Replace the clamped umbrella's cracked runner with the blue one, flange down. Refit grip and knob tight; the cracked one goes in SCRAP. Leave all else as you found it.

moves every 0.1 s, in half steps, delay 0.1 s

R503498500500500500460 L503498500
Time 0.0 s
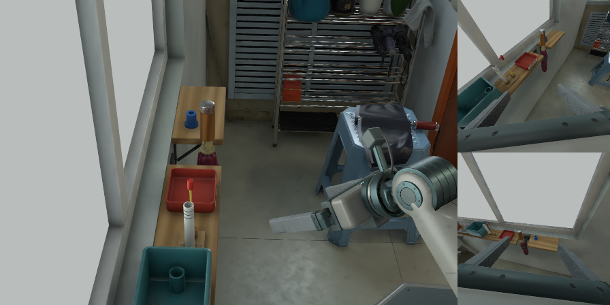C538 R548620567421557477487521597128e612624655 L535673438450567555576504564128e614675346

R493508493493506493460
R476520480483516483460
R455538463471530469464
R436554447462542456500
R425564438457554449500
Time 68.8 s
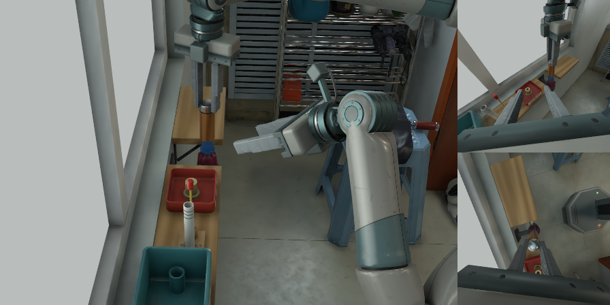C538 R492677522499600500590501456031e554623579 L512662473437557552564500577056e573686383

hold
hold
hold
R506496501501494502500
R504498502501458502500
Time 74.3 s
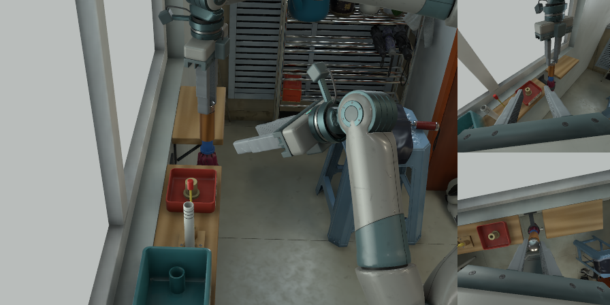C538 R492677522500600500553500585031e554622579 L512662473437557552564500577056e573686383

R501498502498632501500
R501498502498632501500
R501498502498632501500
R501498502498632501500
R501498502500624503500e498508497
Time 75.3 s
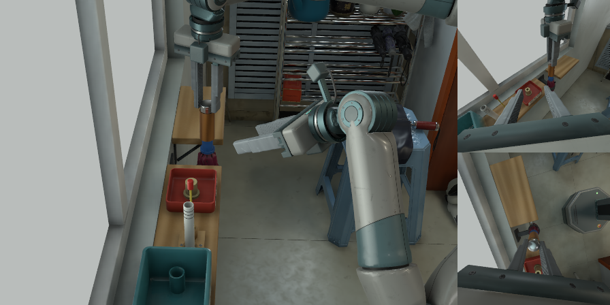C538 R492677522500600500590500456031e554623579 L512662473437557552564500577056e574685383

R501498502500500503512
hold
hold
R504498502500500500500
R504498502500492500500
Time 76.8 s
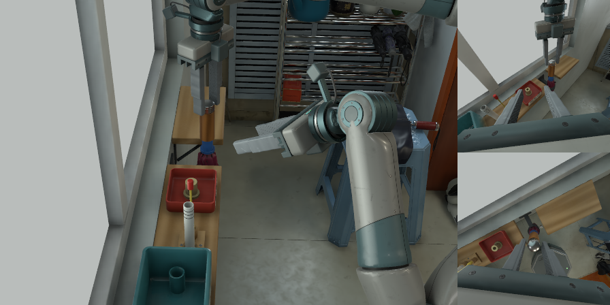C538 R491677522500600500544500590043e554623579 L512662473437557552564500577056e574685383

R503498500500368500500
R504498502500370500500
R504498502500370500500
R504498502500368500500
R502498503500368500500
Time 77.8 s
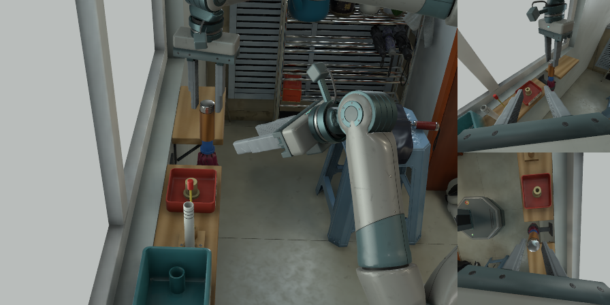C538 R492677522500600501400500506043e554623579 L512662473437557552564500577056e574685383

R502498503500370500500
R502498503500370500500
R502498503500368500500
R504498502502374499500
R504498502502412499500
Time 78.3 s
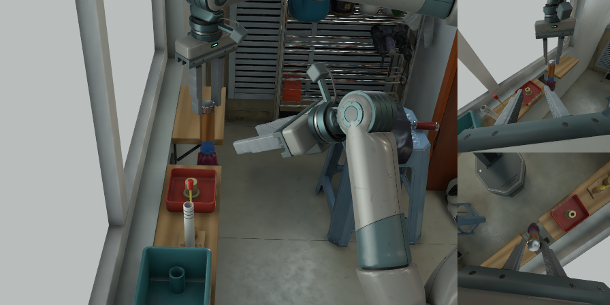C538 R491677522499600500439500421043e554623579 L512662473437557552564500577056e574685383

R503498500500454500500
hold
R503498500500498500460
R504498502500500500460
R503498500500500500469
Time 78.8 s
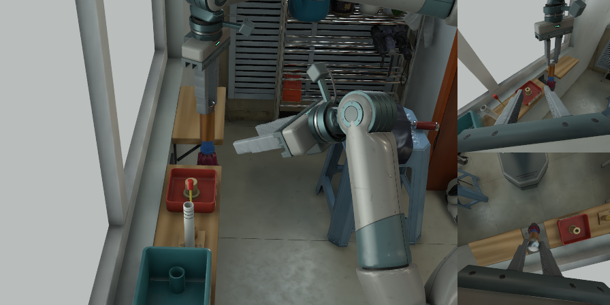C538 R492677522500600501456500410031e554623579 L512662473437557552564500577056e574685383

hold
R503498500500508500500
R503498500500544500500
R503498500498586501500
R503498500498616501500
R503498500498628501500
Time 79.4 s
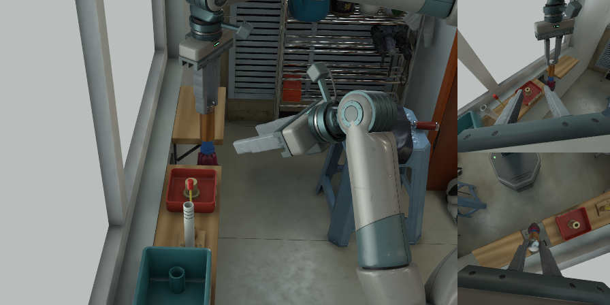C538 R492677522500600501431500428031e554622579 L512662473437557552564500577056e574685383

R503498500498630501500
R503498500498632501500
R502498499500632503500
R502498499500632503500
R502498499500632503500
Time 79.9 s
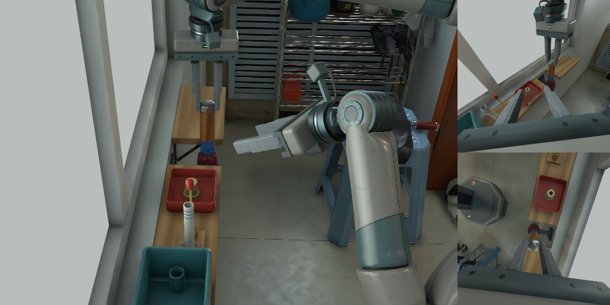C538 R492677522501600501401500516031e554622579 L512662473437557552564500577056e574685383

R502498499500632503500
R502498499500632503500
R500498500500632503500
R500498500500632503500
R500498500500632503500
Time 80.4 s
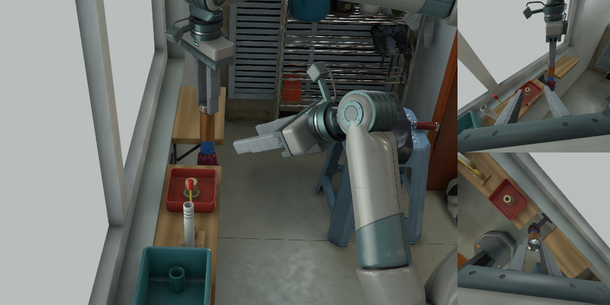C538 R492677522501600500459500591031e554622579 L512662473437557552564500577056e574685383

R500498500500632503500
R500498500501632502500
R500498500501632502500
R500498500501632502500e500506493
R501498502501630502500
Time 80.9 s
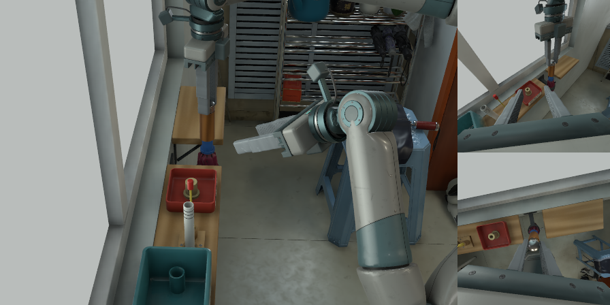C538 R492677522500600500553500585031e554622579 L512662473437557552564500577056e574685383

R501498502501630502500
R501498502500632500500
R501498502498632501500
R501498502498632501500
R501498502498624501500
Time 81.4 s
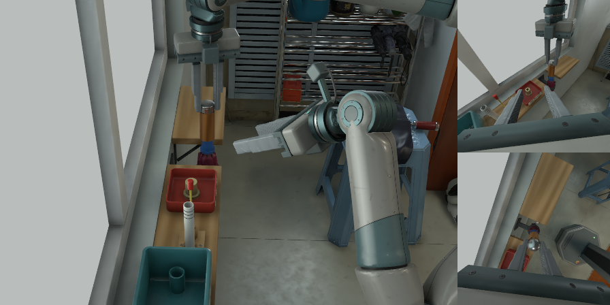C538 R492677522500600500600500504031e554623579 L512662473437557552564500577056e573686383

R501498502500588503500
R501498502501546502500
hold
hold
hold
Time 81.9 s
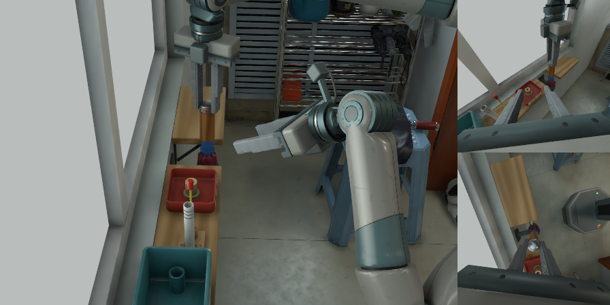C538 R492677522500600500590500457031e554622579 L512662473437557552564500577056e573686383

R501498502501500502512
hold
hold
hold
R504498502498494501500
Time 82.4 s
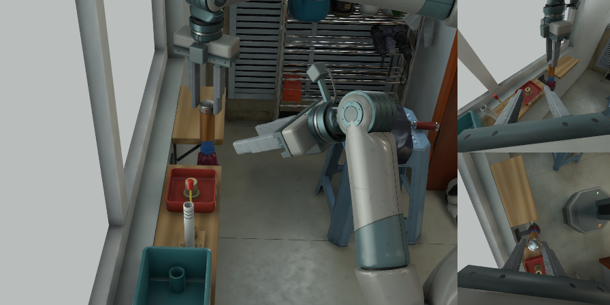C538 R491677522499600501590501456043e554622579 L512662473437557552564500577056e573686383

R504498502500458500500
R504498502500414500500
R504498502500382500500
R504498502500372500500
R502498503500370500500
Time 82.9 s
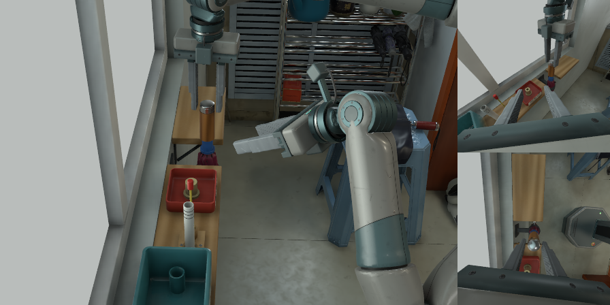C538 R492677522499600500600501504043e554623580 L512662473437557552564500577056e573686383

R501498502500368500500
R503498500500368500500
R503500500502368499500
R504498502502368499500
R504498502500368500500
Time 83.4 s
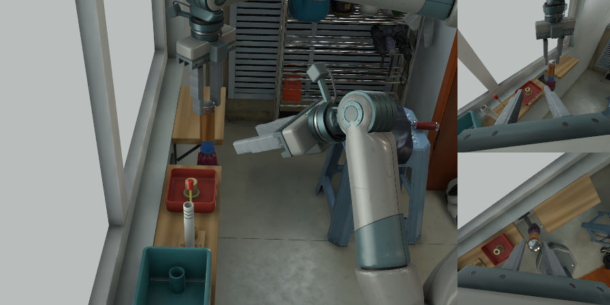C538 R492678522500600500552500585043e554623579 L512662473437557552564500577056e573686383

R504498502500368500500
R502498503500370500500
R502498503500370500500
R501498502500368500500
R503498500500368500500
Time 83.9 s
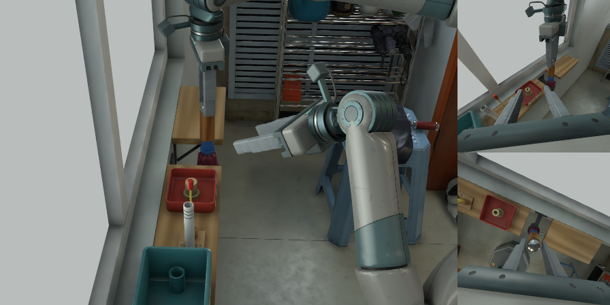C538 R492677522500600500459500591043e554623579 L512662473437557552564500577056e573686383

R504498502500368500500
R504498502500368500500
R502498503500368500500
R501498502500368500500
R502498503500370500500
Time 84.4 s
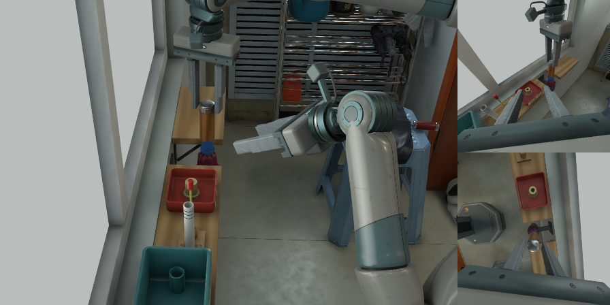C538 R492677522500600501401500516043e554623579 L512662473437557552564500577056e573686383

R504498502500370500500
R504498502500368500500
R503498500500368500500
R501498502502376499500
R501498502502412499500
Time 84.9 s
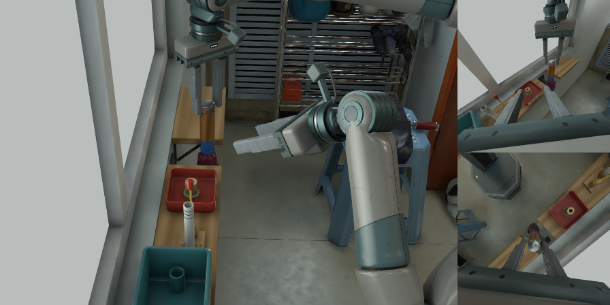C538 R492677522499600500432500427043e554623579 L512662473437557552564500577056e573686383

hold
R504498502
R504498502498498501460
R504498502498500501460
R504498502500500500462
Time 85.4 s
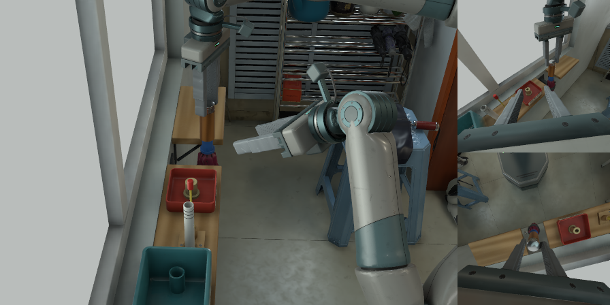C538 R492678522500600501456500410031e554623579 L512662473437557552564500577056e573686383

hold
R503498500500508500500
R503498500500546500500
R503498500500590500500
R503498500498622501500
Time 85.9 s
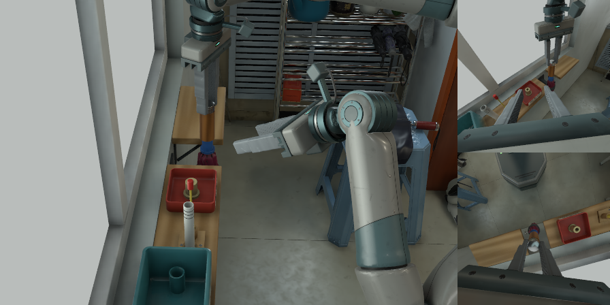C538 R492678522500600501444500417030e554623579 L512662473437557552564500577056e573686383

R503498500498634501500
R503498500498638501500
R503498500498640501500
R503498500500640503500
R503498500500640503500
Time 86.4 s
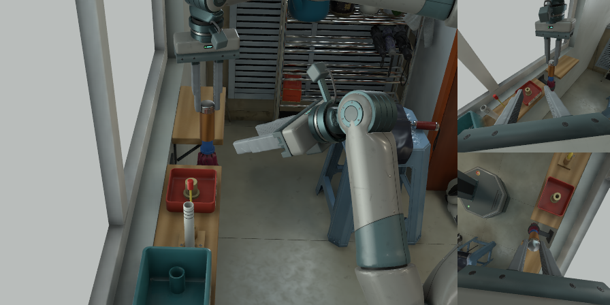C538 R492678522500600501400500503030e554623579 L512662473437557552564500577056e573686383

R502498499500638503500
R502498499500638503500
R502498499500638503500
R500498500500640503500
R500498500500640503500
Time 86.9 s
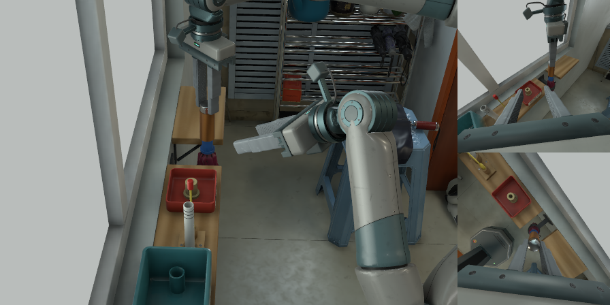C538 R492678522501600500451500587030e554623579 L512662473437557552564500577056e573686383

R500498500501640502500
R500498500501638502500
R501498502501636502500
R501498502501624502500e499506496
R501498502501610502500
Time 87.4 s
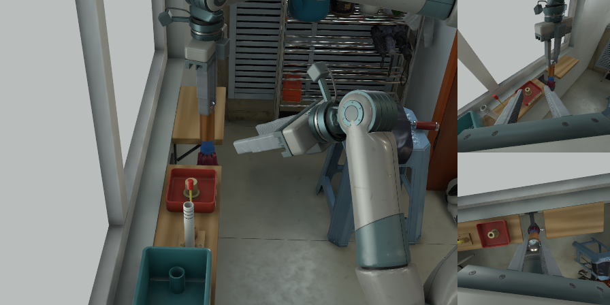C538 R492678522500600500549500587031e554623579 L512662473437557552564500577056e573686383

R501498502500600500500
R501498502500596500500
R501498502498596501500
R502498499500596503500
R502498499498598501500
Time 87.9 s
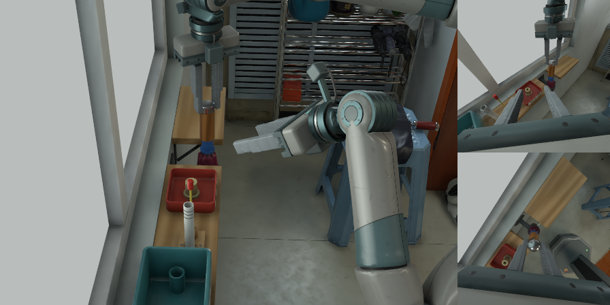C538 R492678522500600500594500533031e554623579 L512662473437557552564500577056e573686383

R501498502500598500500
R501498502500598500500
R501498502500592500500
R501498502500566503500
hold
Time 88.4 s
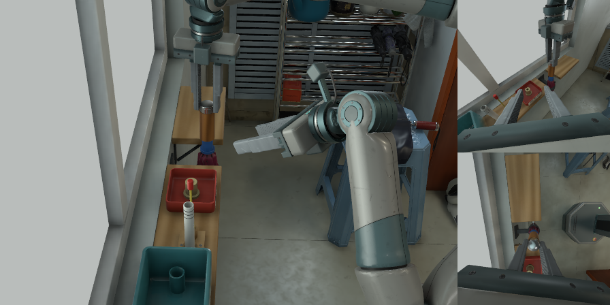C538 R492678521500600500594500466031e554623579 L512662473437557552564500577056e573686383

hold
hold
R503498505500504500500
R503498505500504500518
hold
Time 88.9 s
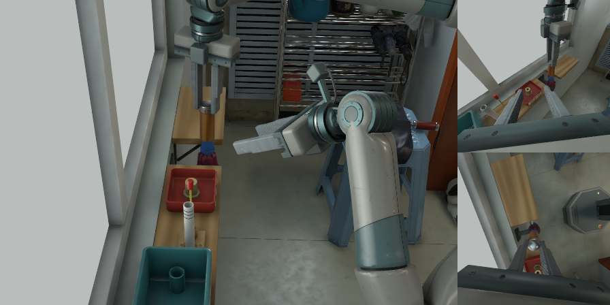C538 R491678521499600500590501457031e554623580 L512662473437557552564500577056e573686383

hold
R503498500
R503496500
R506478501500496503500
R511458502497488507522
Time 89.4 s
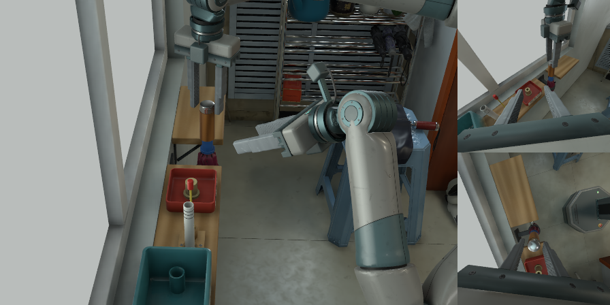C538 R491677522499600500590501456049e554622580 L512662473437557552564500577056e573686383

R518450505493478515500
R525458507491468521500
R529472509490464527500
R531482510491462529500
R530488508493462529500
